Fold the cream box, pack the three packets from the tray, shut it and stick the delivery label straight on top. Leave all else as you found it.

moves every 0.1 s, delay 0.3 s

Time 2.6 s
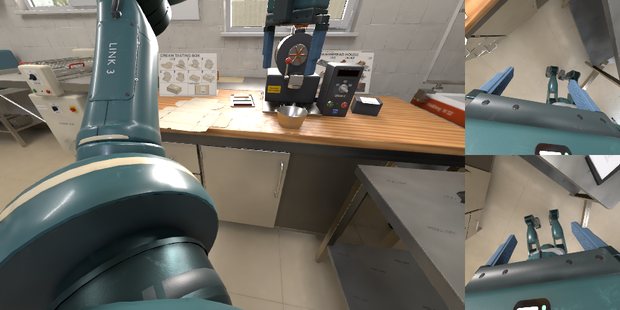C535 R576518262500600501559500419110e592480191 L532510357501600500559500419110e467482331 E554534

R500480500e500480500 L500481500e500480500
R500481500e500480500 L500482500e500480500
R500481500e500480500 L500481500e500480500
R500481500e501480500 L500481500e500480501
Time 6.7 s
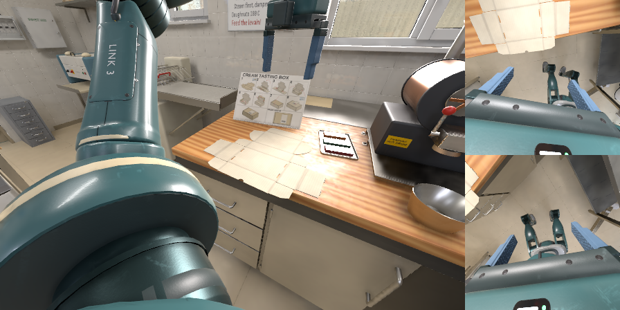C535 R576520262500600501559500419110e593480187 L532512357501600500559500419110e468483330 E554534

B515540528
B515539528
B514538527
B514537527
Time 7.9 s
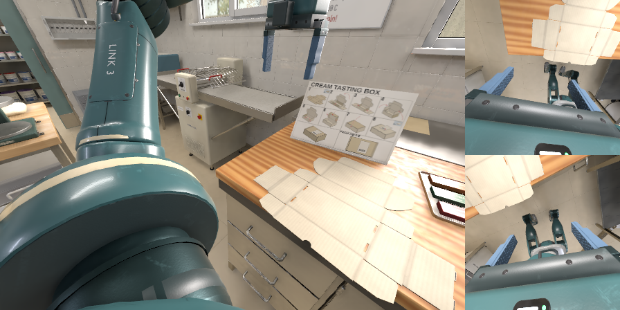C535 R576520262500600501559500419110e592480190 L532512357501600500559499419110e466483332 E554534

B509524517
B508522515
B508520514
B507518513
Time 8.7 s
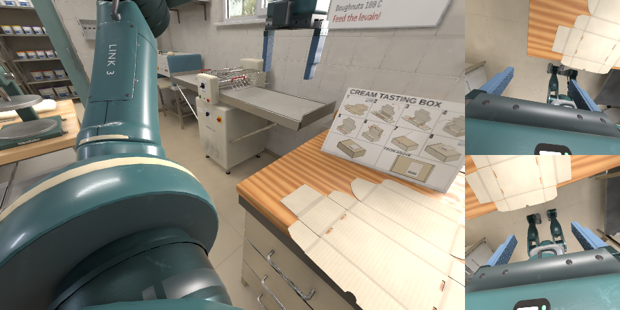C535 R576520262500600501559500419110e592480189 L532512357501600500559499419110e467483331 E554534

B503506505
B502504503
hold
hold
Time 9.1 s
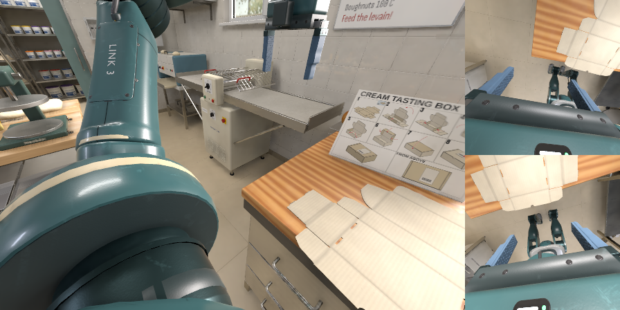C535 R576520262501600501559500419110e592480190 L532512357501600500559499419110e467483331 E554534

hold
hold
hold
hold
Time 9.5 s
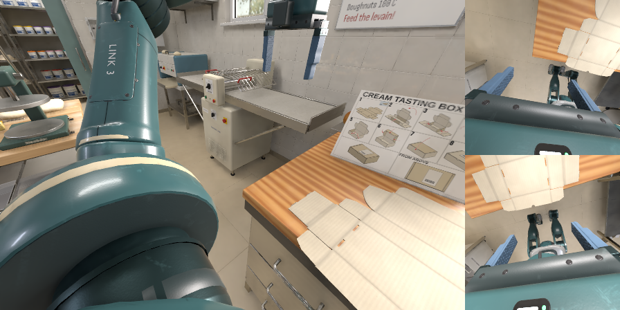C535 R576520262500600501559500419110e592480191 L532512357501600500559500419110e466483332 E554534

E490501
E467505
E434511
E400517
E376521
E364523
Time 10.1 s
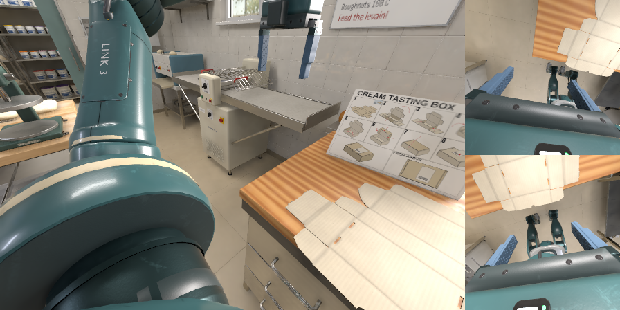C535 R574520265500600501562500421110e594480194 L527512358501600500562500422110e462483330 E552535

E368522
E386519
E417514
hold
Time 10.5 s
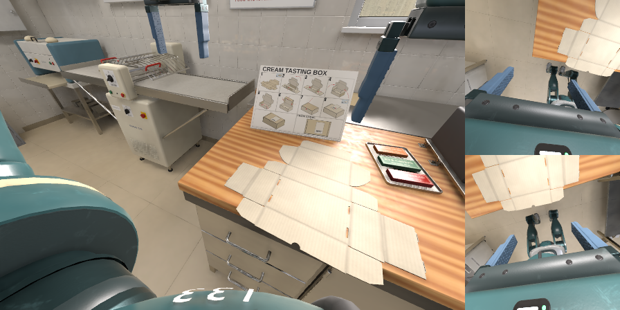C540 R549518295500600501591500458110e599478241 L465510356501600500591500458110e420481302 E525539

hold
hold
hold
hold
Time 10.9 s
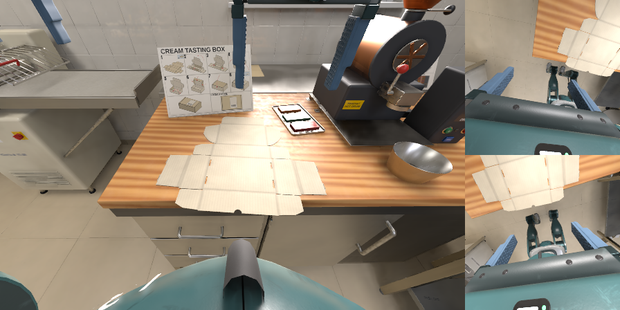C544 R519516309500600501600500498110e586477279 L417508331500600500600500498110e397479264 E501543

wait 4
L498499500502500500500
L496497501503499500500
L495496501504499499500
L494496501506499499500
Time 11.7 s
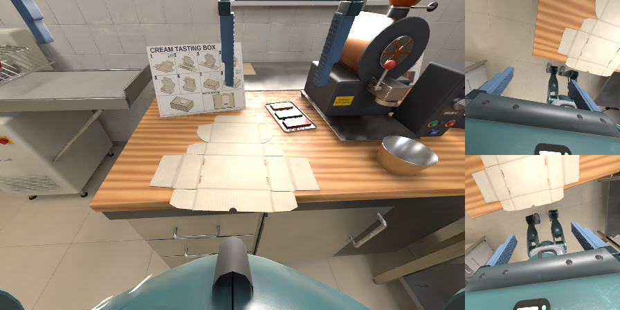C544 R517516309500600501600500500110e585477281 L414508329500600500600500501110e397479261 E500544

L492495501508498499500e494500487
L490493501509498499500e494500485
L489492501510498499500e492502485
L489491501511498499500e490504484
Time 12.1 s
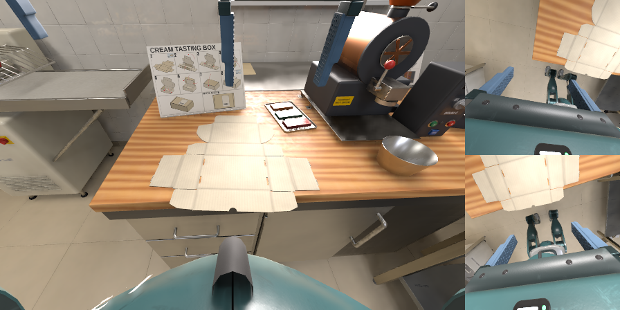C544 R517516309500600501600500500110e585477281 L412507330501600507600499502110e394480258 E500544

L487490501512498498500e489505482
L487489501513498498500e489506480
L486488502515498497500e488508479
L486486502516498497500e487510478
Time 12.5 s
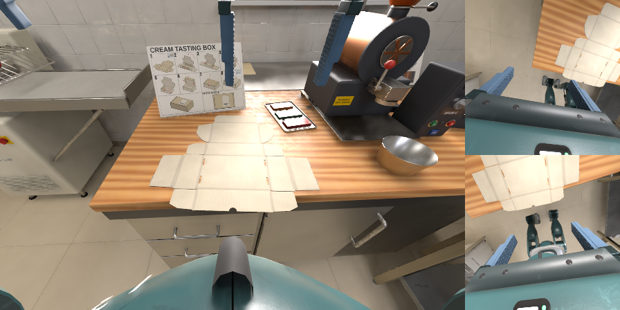C544 R517516309500600501600500500110e585477281 L409504330502598519600497504110e391481252 E500544

L486485502517498497500e487512478
L487483502518499497500e486515478
L489482501519499497500e486518479
L489481500520499497500e486520479
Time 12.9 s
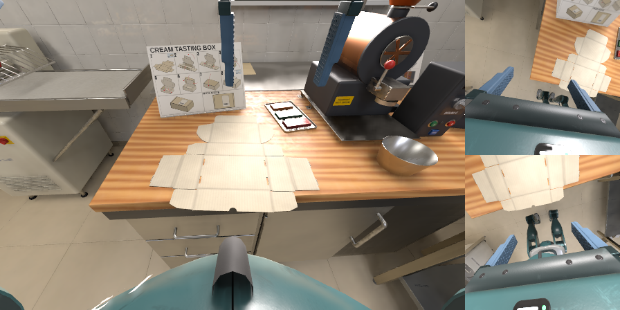C544 R517516309500600501600500500110e585477281 L402498331505591542599491506110e386484243 E500544

L489483499519499497500e488520480
L487489495514497499500e490517481
L484497490509494501500e493514481
L482502488506493503500e495513481
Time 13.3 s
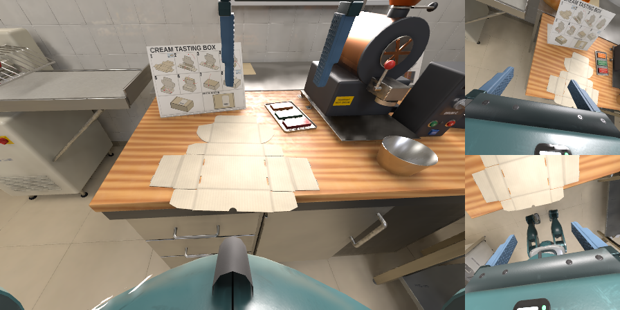C544 R517516309500600501600500500110e585477281 L397491331508575566599485505110e380491234 E500544

L482504487505492503500e496514482
L483505488505492502500e496514482
L485506488506493502500e496515483
L487507489506494502500e495518485
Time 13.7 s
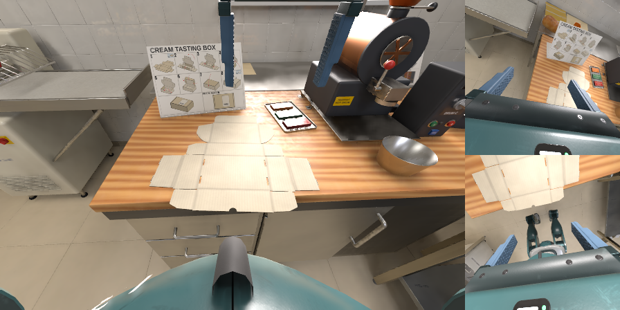C544 R517516309500600501600500500110e585477281 L390489328503563578598485509110e377498226 E500544

L490507490506494502500e495519487
L492507492506496504500e496519489
L498507501508503517500e495521494
L507505513508513537500e494519502
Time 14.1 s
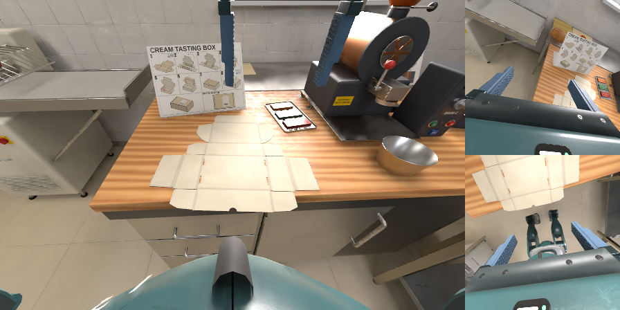C544 R517516309500600501600500500110e585477281 L384491323492555583597486518110e375506219 E500544

L517501521507519550500e493516509
L525498521507520554500e494513511
L531495518508520556500e495512511
L538493515510519557500e495513512
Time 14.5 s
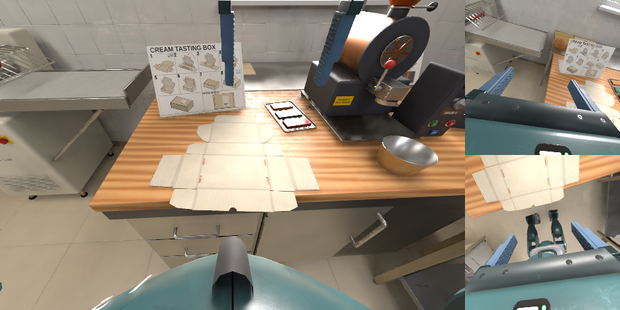C544 R517516309500600501600500500110e585477281 L383493323484542589599512513110e372514216 E500544

L545492511511518557500e495512513
L552492506513517558500e496511513
L557490500516517558500e497511513
L559485498522516556500e496515517
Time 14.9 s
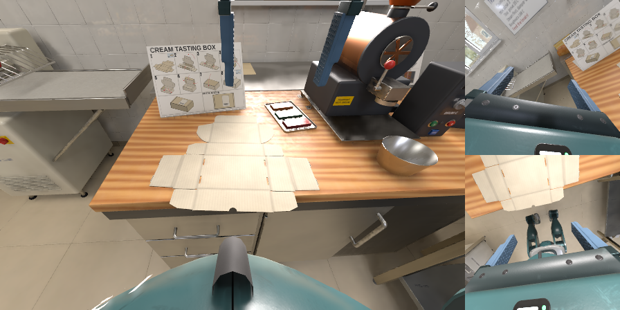C544 R517516309500600501600500500110e585477281 L396492331486516598558581495110e370520222 E500544

L555475501529517549500e496517523
L547469504531517539500e497517528
L540472504531516532500
L542480502531515531500e501514532
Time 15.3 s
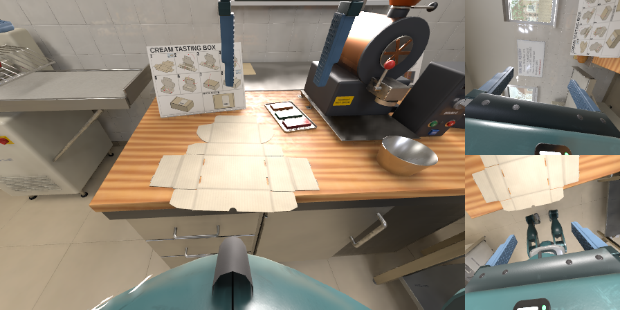C544 R517516309500600501600500500110e585477281 L419487332508488599476596514110e368525228 E500544

Re501499500 L546490499530514531500e503510534
L549500496530514532500
L552511493530514534500
L552524493529513535500
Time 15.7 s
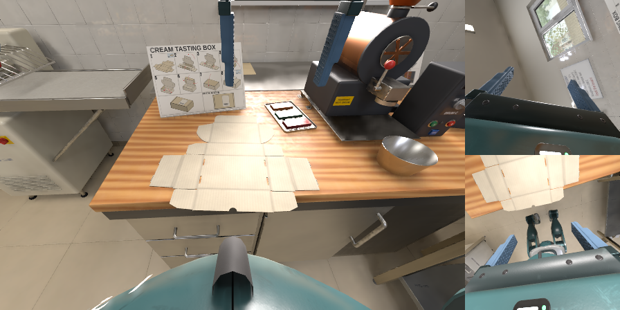C544 R517516309500600501600500500110e585477281 L439476333545460580442555560110e368532241 E500544

L551533491529513535500
Re500501500 L548542491528514535500e510496530
L543550491526515535500e511493528
L535555492525515535500e513490527
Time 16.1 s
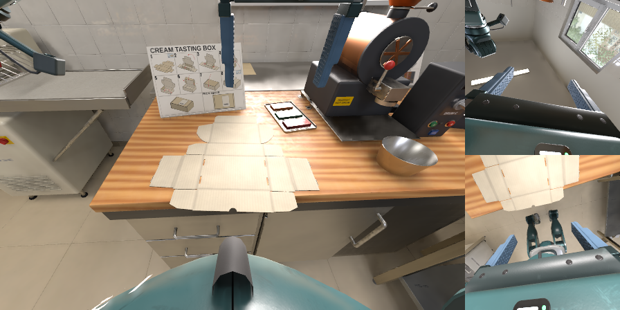C544 R517517309500600501600500500110e585477281 L461480331578462549444492583110e370534256 E500544

L527559494524516535500e513488525
L519561496522516535500e513487523
L511562498520516534500e514484521
L502560500518516534500e514483519
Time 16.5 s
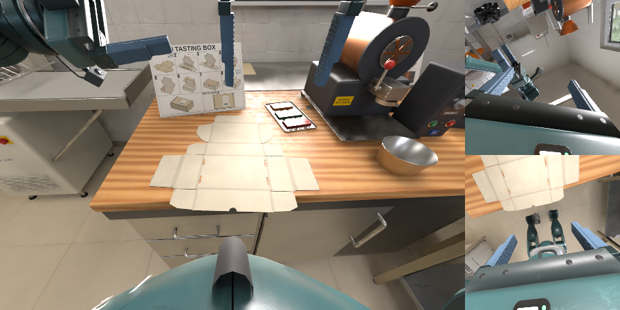C544 R517516309500600501600500500110e585477281 L480500327598495521481438576110e375531268 E500544

L494556503516516533500e514485518
L487551505514515532500e514485516
L480546507512515531500e514484514
L476539508510514529500e513485512
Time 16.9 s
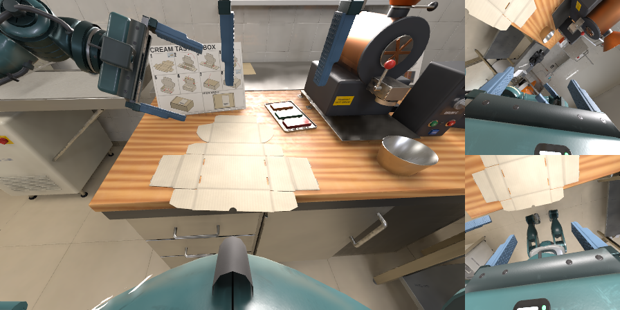C544 R517516309500600501600500500110e585477281 L485523327593535505527421555110e381525277 E500544

L473533509509512528500e512486510
L471527509507511526500e512486509
L471520509505510524500e512486508
L472515509504508522500e511487507
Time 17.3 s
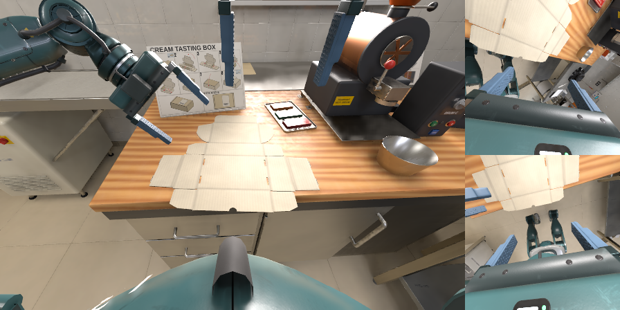C544 R517516309500600501600500500110e585477281 L478547330563577497575439525110e387519283 E500544

L473511509504507520500
L475507507503506518500
L478504506502505516500
L482502506502504513500
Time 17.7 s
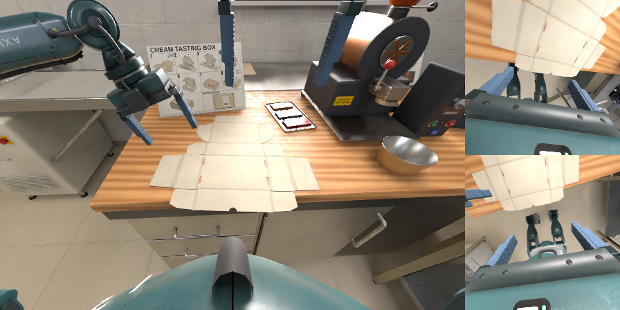C544 R517516309500600501600500500110e585477281 L465556334531595497595469508110e391513287 E500544

L486501504501503510500
L489500503500502508500
L492500502500501505500e503494500
hold
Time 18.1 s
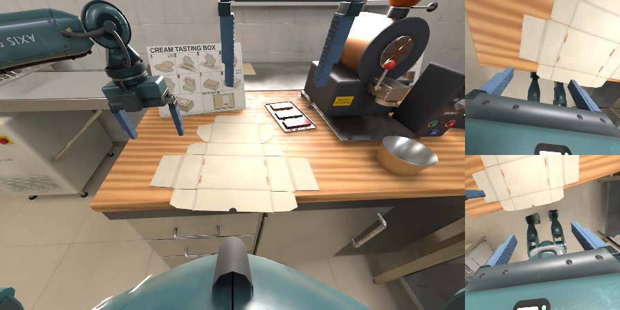C544 R517516309500600501600500500110e585477281 L456559337508600500600492500110e394511288 E500544

hold
L500500500
hold
hold
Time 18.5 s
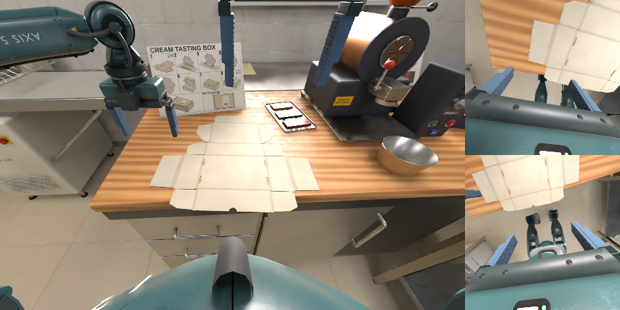C544 R517516309500600501600500500110e585477281 L452559337500600500600500498110e395509289 E500544

R509517514500500500460 L501507509500500501460
R517534528500500500460 L501515517500500501460
R522542534499500500460e514520513 L502520522500500500460
R521540534500501500460 L502519522500500500460
R520539532500501500460 L501518520501500500460
R521540533500500500460 L502518520501501500460
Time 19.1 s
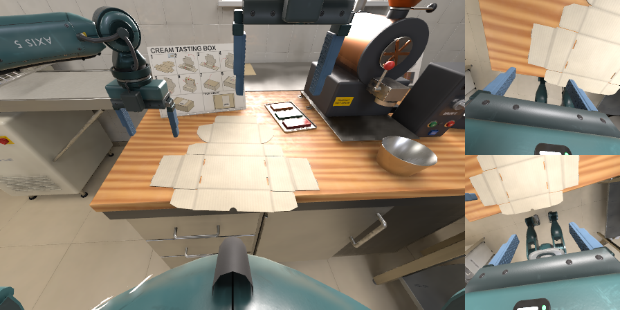C544 R519521313500600501600500500101e588481285 L453561340500600500600500498102e397510291 E500544

R521540534500500500460 L502518521500500500460
R521540533501500500460e506520511 L501518521500500500460
R521540533501500500460e504519510 L501518521501500500460
R520539533500501500460e502521512 L501518520501500500460
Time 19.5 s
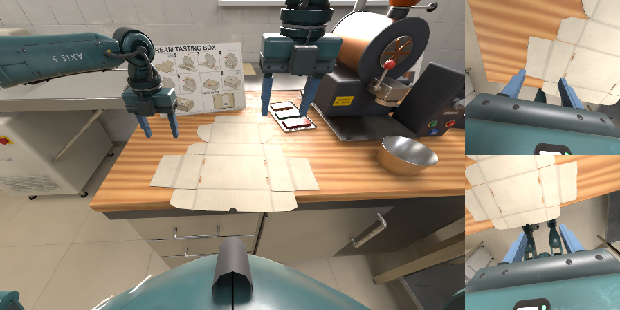C544 R529540330500600500600500499061e593490290 L453570350500600500600500498062e402514296 E500544

R520540533500501500466e500522513 L502518520500500500465
R521540533 L502518521
R521540533 L501518520
R520540533 L501518518
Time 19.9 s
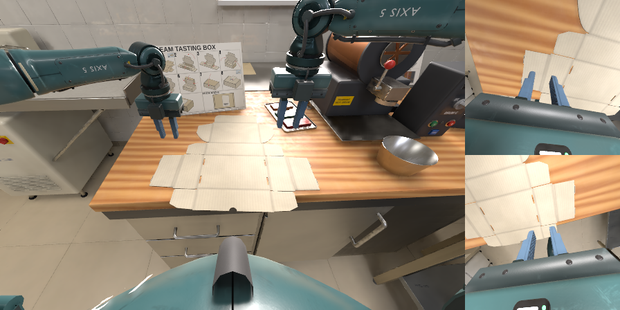C544 R538557344500600500600500499025e594499295 L454577359500600500600500498026e407518301 E500544

R520539533 L501518513
R519538531 L501517507
R512532521 L500511502
R505524510
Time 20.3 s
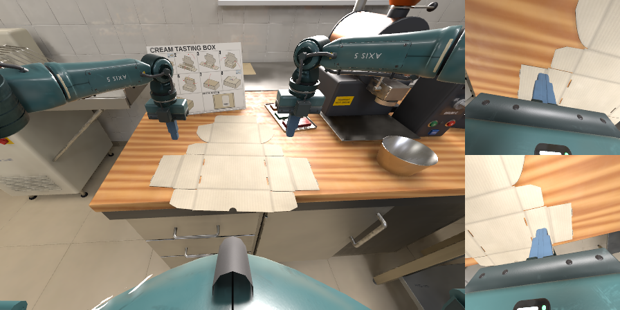C544 R547575358499600500600501498000e593510301 L454585368500600500600500498000e414523305 E500544

R501512504501501499500
hold
hold
hold
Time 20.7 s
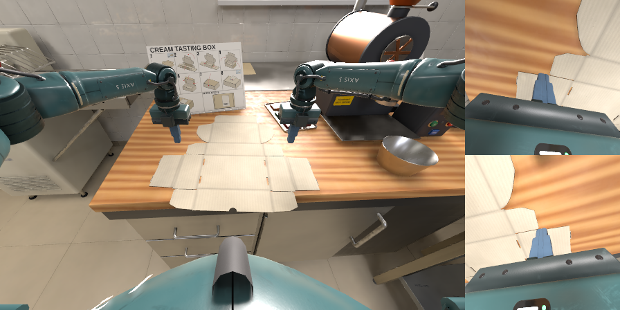C544 R553589368499600500600501498000e590519305 L455590369500600500600500498000e416526306 E500544

R501513501 L502512502
R501526502e497511503 L504524504
R501530503e495513504 L505527504
R500524502e496511503 L504521503
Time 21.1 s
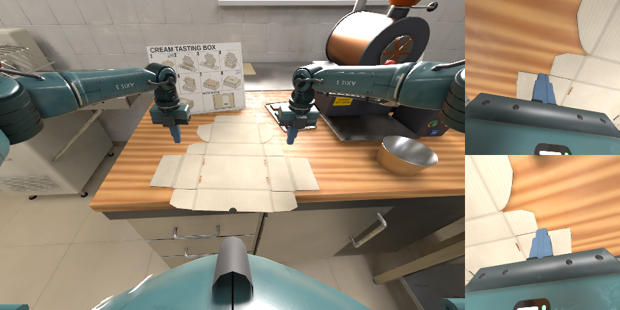C544 R553590368500600500600500498000e590520305 L455590369500600500600500498000e416526306 E500544

R500517500 L502514501501501500500
R500511500 L502510500
R499505500 L501505500
hold
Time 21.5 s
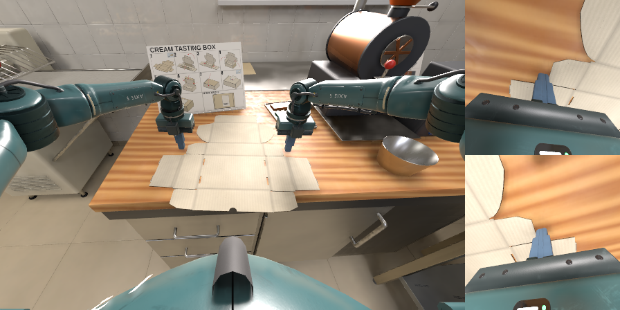C544 R553601369500600500600500497000e588525306 L456599371500600500600500498000e419531308 E500544

hold
hold
L500502501
L500503501
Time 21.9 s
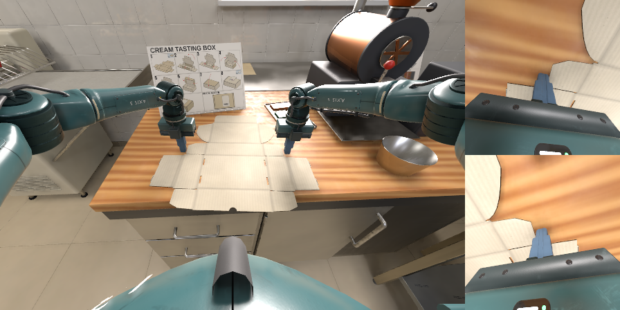C544 R553602369500600500600500497000e588526307 L457602371500600501600500497000e419532308 E500544

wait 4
L500502501
L500503501
hold
hold
R493503500 L503502501
R488501502 L506502502
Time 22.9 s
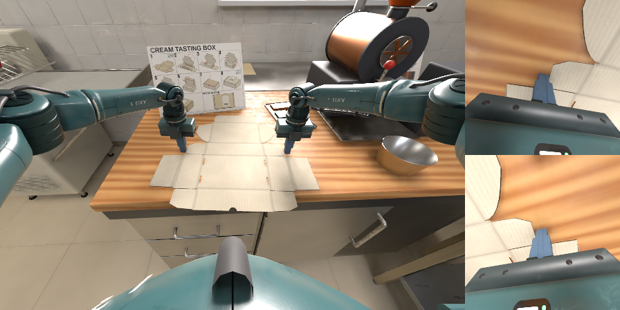C544 R553602369500600501600500497000e588526307 L457602371500600501600500497000e419532308 E500544

R490501506 L508502507
R498501511 L508502512
R500501515 L510502515
R500500515500499502500 L511502515500500499500
R498495510 L509502510
